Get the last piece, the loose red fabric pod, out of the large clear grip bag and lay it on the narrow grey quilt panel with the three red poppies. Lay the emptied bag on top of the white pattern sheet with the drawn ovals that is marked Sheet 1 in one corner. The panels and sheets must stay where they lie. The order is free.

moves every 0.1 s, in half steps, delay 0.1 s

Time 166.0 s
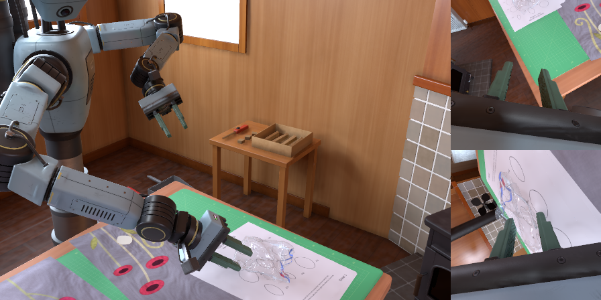C525 R515651454579559518443581487032e402588444 L471619552548557433413541473040e455569660

R468484492e450534502
R457476491e431548507
R450462489497500503500e429548511
R450450489492498506500e436548516
R452438488489498512500e451540516
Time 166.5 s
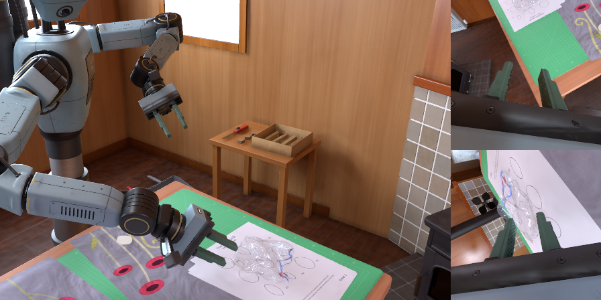C525 R505645452579559517442580486032e389597445 L471619551548557433413541473040e455569660

R452430488487498513500e466532515
R452428488487496513500e473514509
R454430488487496513500e484508505
R465444492489498509500e494512505
R478464495492498506500e500508503
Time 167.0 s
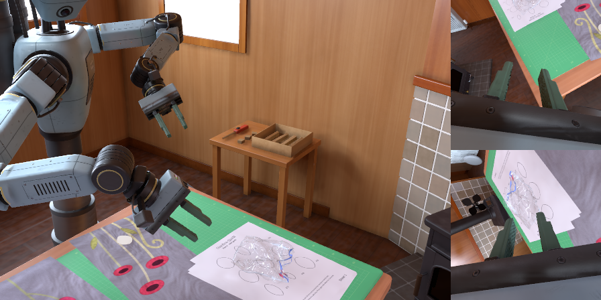C525 R491627448571570511434571476032e379604449 L471619551548557433413541473040e455569660

R489482499
hold
hold
hold
hold
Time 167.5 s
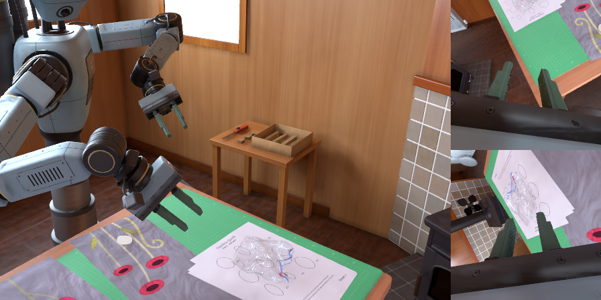C525 R488622447569572509432568473032e378605449 L471619552548557433413541473040e455569660

hold
hold
hold
hold
hold
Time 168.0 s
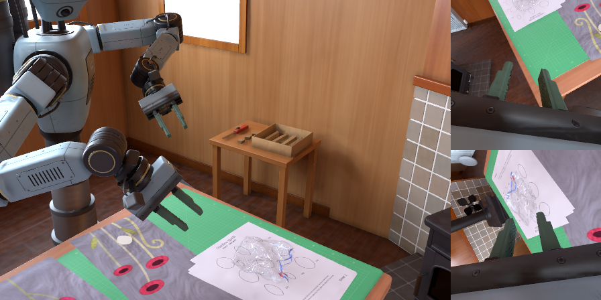C525 R488622447569572509432569473032e378605449 L471619551548557433413541473040e455569660

done
